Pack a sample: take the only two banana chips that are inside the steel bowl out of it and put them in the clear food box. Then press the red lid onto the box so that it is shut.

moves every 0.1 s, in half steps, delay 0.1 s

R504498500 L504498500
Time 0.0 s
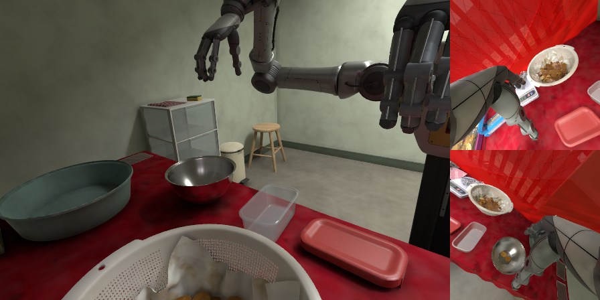C520 R500505414500600500431500428104t509490633i525612635m507613635r489613631e541515492 L553516319500600500569500572104t509510633i525388635m506387635r489387631e636473279

Ri499500500m500498500
Ri497500500m499479498r500489501
Ri494500500m498453484r499455493
Ri493500499m500442458r499437468
Rm501458454r500446443
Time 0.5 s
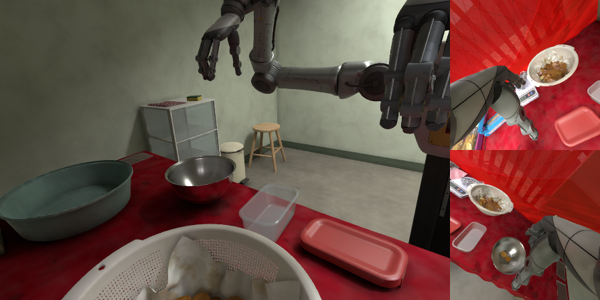C520 R500505414500600500431500428088t509490633i520612635m505577627r488582630e541515492 L553516319500600500569500572104t509510633i525388635m506387635r489387631e636473279

Rm502482467r501475449
Rr501494476
Rm500498493r501499493
Rm500500495r501501497
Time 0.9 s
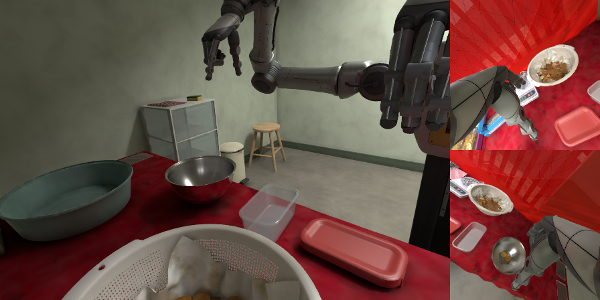C520 R500506414500600500431500428074t509490633i517612634m507547586r489543574e541515492 L553516319500600500569500572104t509510633i525388635m506387635r489387631e636473279

R500502500t501504501i500492502m500500496
R490520497500502500500t501508501i499489502r500501498
R481542494500506500500t502510500i500487501
R469564490500508500500t502510500i500488499
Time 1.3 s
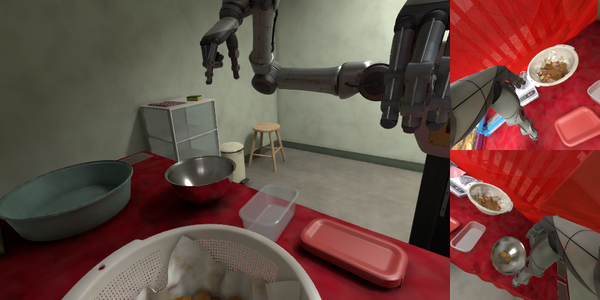C520 R499507414500600500431500428066t509494634i517605636m507547581r490544572e541516493 L553516319500600500569500572104t509510633i525388635m506387635r489387631e636473279

R461578487500508502500t502510500i500490496
R459586487500510502500t502510497i500490493
R459586487500510502500t502511493i499491491
R459588487500510502500t503510490i500491492
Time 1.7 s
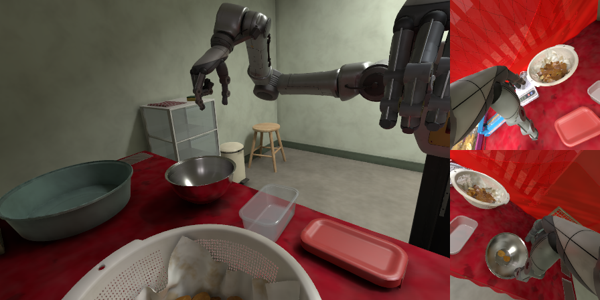C520 R489526411500600501425501433042t512509633i517588630m507547580r489544571e542523494 L553516319500600500569500572104t509510633i525388635m506387635r489387631e636473279

R457588487498510502500t502510491i500491495
R459588487498510502500t502510495i500496498
R461588489500510502500i500497499
R465588490t500500502
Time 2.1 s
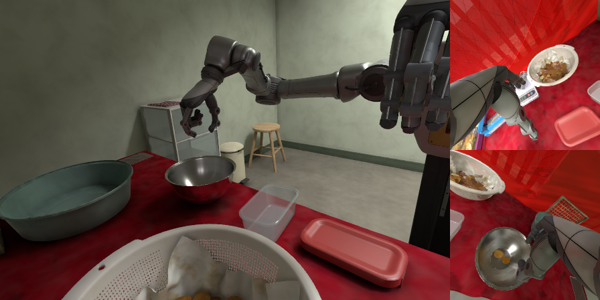C520 R480546408500600500421501439025t515522623i517579624m507547580r489544571e543529494 L553516319500600500569500572104t509510633i525388635m506387635r489387631e636473279

R471582490500504502500t499499503i501492498m500500498r500500499
R481566494t499495500i500498500m500501500r500500501
R488544497t500500498m500500501r500500501e500520496
R496520498m500500501e500510498
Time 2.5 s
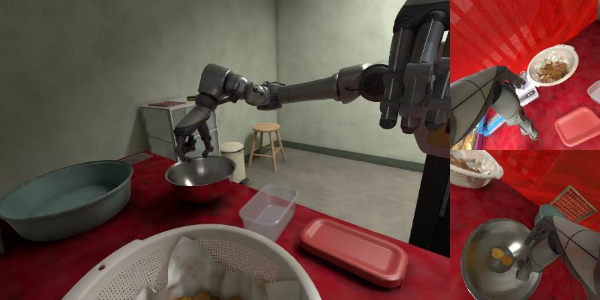C520 R474561407500600501419501441024t515521625i517574623m507547579r489544571e542535492 L553516319500600500569500572104t509510633i525388635m506387635r489387631e636473279

Rt501503498e500502500
Rt500502499r500500499
Rt500508498i501493498m500500498r500500498
Rt500502500i500500501m500500499r500500499
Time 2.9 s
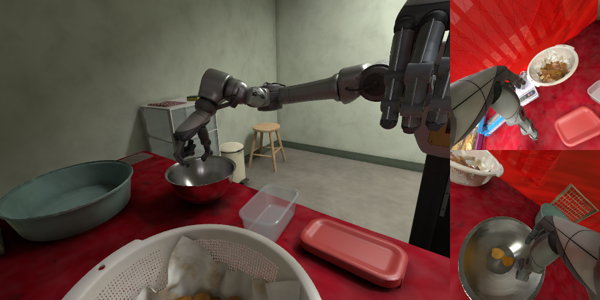C520 R473564406500600500419500441023t515523622i517576623m507547580r489544571e543536492 L553516319500600500569500572104t509510633i525388635m506387635r489387631e636473279

Ri500502501m500500501
R504494500t500499501i500504501m500500501r500500501
Ri500501500
hold
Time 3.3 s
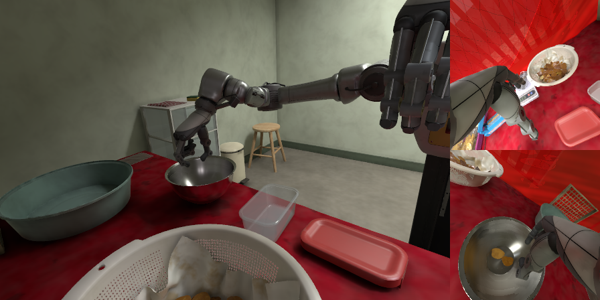C520 R473564406500600500419500441021t515525622i517577624m507547580r489544571e543536492 L553516319500600500569500572104t509510633i525388635m506387635r489387631e636473279

hold
R502526500
R502556500
R502578502
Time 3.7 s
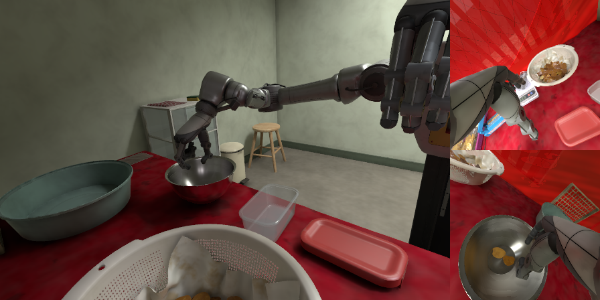C520 R474566406500600500419500441020t515525622i517576624m507547580r489544571e543537492 L553516319500600500569500572104t509510633i525388635m506387635r489387631e636473279

R502584500
R504568500
R504544500
R502530500
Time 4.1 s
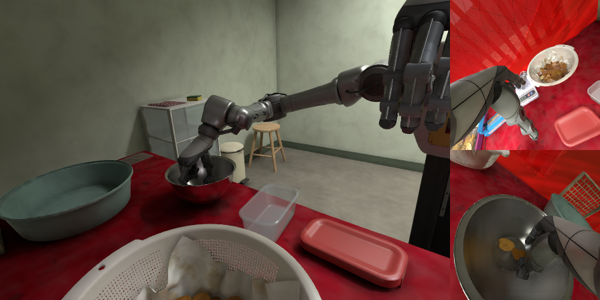C520 R473584406500600500419500441020t516525622i517576624m507547580r489544571e546546492 L553516319500600500569500572104t509510633i525388635m506387635r489387631e636473279

R502522500
R502510500
hold
hold
R502502500t500503500i500496500
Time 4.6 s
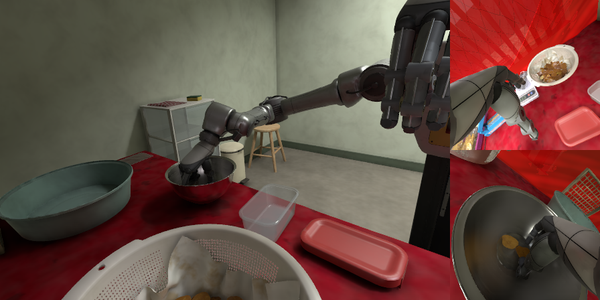C520 R473588406500600500419500441020t516526622i517576624m507547580r489544571e546549492 L553516319500600500569500572104t509510633i525388635m506387635r489387631e636473279

Rt501505500i501495500
hold
R504500502t501505500i501495500
Rt501505500i500495500
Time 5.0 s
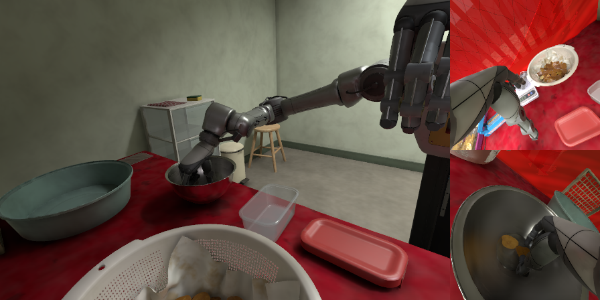C520 R473588406500600500419500441013t516530622i518572623m507547580r489544571e546549492 L553516319500600500569500572104t509510633i525388635m506387635r489387631e636473279

Rt501505500
Rt500502499i500498499r500500499
Rt500504498i501496498m500500497r500500497
R502498500t500504498
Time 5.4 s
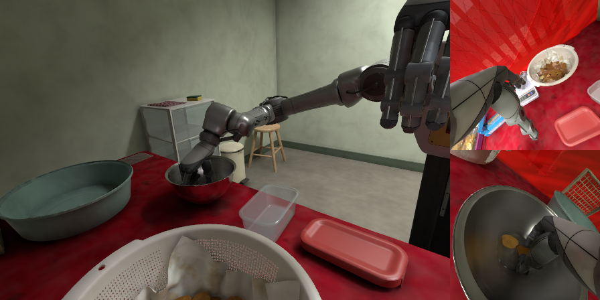C520 R473588406500600500419500441010t517532622i518570623m507547580r489544571e547549492 L553516319500600500569500572104t509510633i525388635m506387635r489387631e636473279

R502492500t500505499i500495499m500500496r500500497
R502482500t500505499m500500497r500500497
R504476500t500505499m500500497r500500497
R504472500t500504499i501496499m500500497r500500497
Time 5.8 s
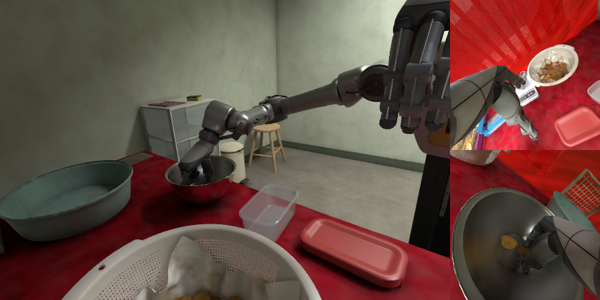C520 R473586406500600500419500441008t517533622i518568623m507547575r489544567e546548492 L553516319500600500569500572104t509510633i525388635m506387635r489387631e636473279

R502456500500498500500
R502436498t500504499m500500497r500501497
R504416497500494500500
R511404493500490500500
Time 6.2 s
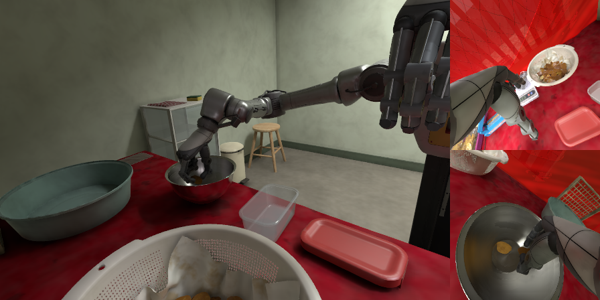C520 R473578406500600500420500440008t517533622i518568624m507547572r489544564e545543493 L553516319500600500569500572104t509510633i525388635m506387635r489387631e636473279

R531410478500488500500t500504499m500501498r500501499
R549426460500488500500
R565456444500488500500
R577480435500488498500
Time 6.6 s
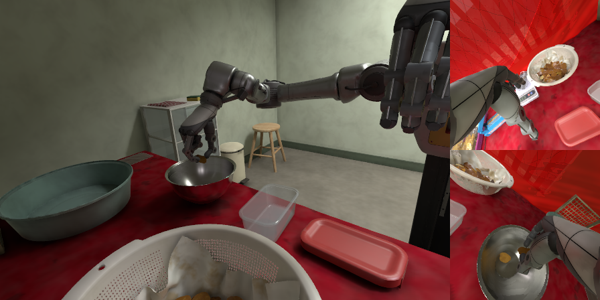C520 R481558400499600500426499433009t517533622i519568624m507548570r489545562e542533492 L553516319500600500569500572104t509510633i525388635m506387635r489387631e636473279

R581494433500488498500
R581498433498488500500
R581500431498488500500
R581498431498488498500
